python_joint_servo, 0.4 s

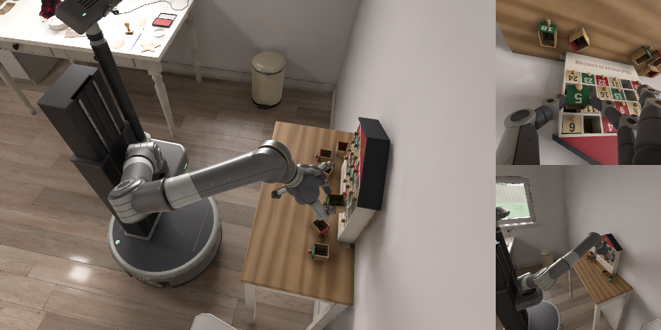R joints 67 57 105 81 -84 79 -103, 743 -108 223, 63 20 -75, -26 97 5, 41, tips 0 -34 176, 30 108 169, 0 30 178, -30 108 170. Torso joints 464. Base. Camera 627 -616 1050, -14 56 -81, 97 24 -1
arm.servo_j([1.175, 0.991, 1.838, 1.411, -1.466, 1.371, -1.792])
arm.gripper.move(0.041)
arm.move_thumb(0.000, -0.034, 0.176)
arm.move_index(0.030, 0.108, 0.169)
arm.move_middle(0.000, 0.030, 0.178)
arm.move_ring(-0.030, 0.108, 0.170)
torso.move(0.464)
base.move(0.000, 0.000, 0.000)

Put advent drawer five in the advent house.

arm.servo_j([1.071, 0.909, 1.828, 1.325, -1.457, 1.410, -1.755])
arm.gripper.move(0.026)
arm.move_thumb(0.000, -0.030, 0.175)
arm.move_middle(0.000, 0.025, 0.176)
